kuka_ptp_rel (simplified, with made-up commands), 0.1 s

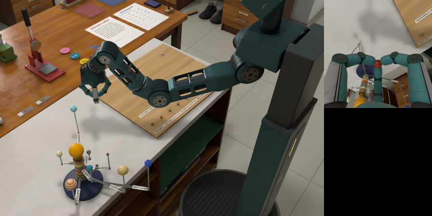R joints -44 64 81 -17 -107 -166, 508 370 213, 0 -1 -100, -94 -33 0, 14, tips 0 -15 136, 13 8 136, -13 8 136. Torso joints 515. Base. Camera -352 1035 1167, 45 -57 -69, -77 -64 2

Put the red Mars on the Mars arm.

PTP_REL {A1 -2.37, A2 -0.25, A3 0.07, A4 0.02, A5 0.18, A6 0.04}
GRIP(0.0)
